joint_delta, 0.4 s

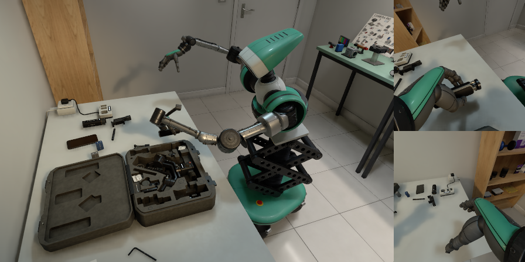R joints -52 97 92 98 99 -60 47, 613 -367 971, 19 57 -80, 94 -33 -1, 96, tips 15 -12 123, 21 106 124, 4 106 125, -13 107 122, -28 104 102. L joints 91 20 -50 56 99 -95 -35, 614 66 815, -41 -10 -91, -23 97 0, 29, tips 15 -26 124, 24 -70 125, 6 -70 124, -10 -42 57, -21 -41 52. Torso joints 93. Base. Camera 643 1182 1615, -11 -80 -58, -99 12 2

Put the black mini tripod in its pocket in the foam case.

R500500500500500500500500 L558489512483516459535484t504470489i498517496m500515495r499499499l500500500
